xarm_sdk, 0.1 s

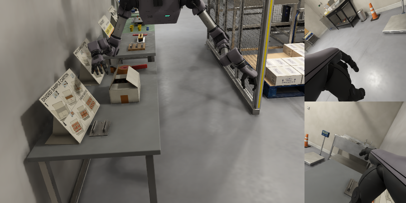R 549 -274 231, 30 37 -88, 90 20 39, 96, tips 15 -38 107, 29 133 104, 5 133 105, -19 133 102, -45 124 84. L 401 574 75, 0 0 -100, -37 -93 0, 26, tips 15 -19 124, 23 -75 125, 5 -44 74, -11 -40 66, -27 -37 60. Base. Camera 1999 259 814, -87 -16 -46, -15 99 -7
right.set_servo_cartesian([548.8, -273.7, 230.7, 156.1, -15.7, 109.4])
right.set_gripper_position(850)
right.move_thumb(15.1, -37.5, 106.9)
right.move_index(29.1, 132.5, 104.4)
right.move_middle(5.0, 132.9, 104.9)
right.move_ring(-19.0, 133.3, 101.8)
right.move_little(-44.6, 123.6, 83.7)
left.set_servo_cartesian([400.6, 574.1, 75.0, 180.0, -0.1, -21.5])
left.set_gripper_position(227)
left.move_thumb(15.3, -18.7, 123.9)
left.move_index(23.0, -74.9, 125.2)
left.move_middle(5.0, -43.8, 74.3)
left.move_ring(-11.3, -40.1, 66.0)
left.move_little(-27.0, -37.4, 59.8)
base.move(0.0, 0.0, 0.0)

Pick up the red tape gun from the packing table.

right.set_servo_cartesian([549.3, -273.8, 231.3, 156.0, -15.7, 109.4])
right.move_thumb(15.0, -37.5, 106.8)
right.move_index(28.7, 132.5, 104.4)
right.move_middle(5.0, 132.9, 104.8)
right.move_ring(-18.8, 132.7, 101.3)
right.move_little(-44.6, 125.2, 81.1)
left.set_servo_cartesian([401.4, 574.2, 75.1, 180.1, 0.1, -21.4])
left.move_thumb(15.2, -18.3, 123.7)
left.move_index(23.2, -75.0, 125.1)
left.move_middle(5.0, -43.8, 74.6)
left.move_ring(-11.3, -39.3, 66.0)
left.move_little(-27.0, -37.8, 59.5)
base.move(36.4, -23.0, 7.5)
